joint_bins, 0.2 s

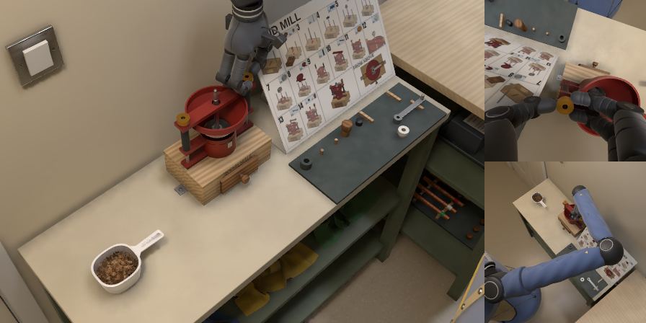R joints 116 41 -125 108 -68 12 65, 746 -279 217, 0 0 -100, 3 100 0, 20, tips 0 -25 159, 15 18 160, -15 17 161. Torso joints 709. Base. Camera 243 515 1095, 34 -53 -78, -84 -55 0

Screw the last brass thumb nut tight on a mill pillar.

125 129 132 128 125 127 156 5 128 133 126 128 125 126 128 127 127 128 128 128 128
